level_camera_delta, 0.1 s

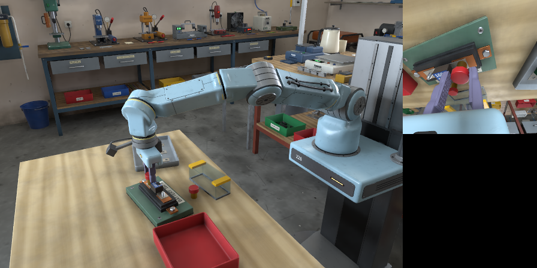R -163 472 779, 1 100 -1, -46 1 89, 33. Base. Camera 1399, -1 42 91, 100 2 0

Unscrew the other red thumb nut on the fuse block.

R500500500500500500467 B500500500
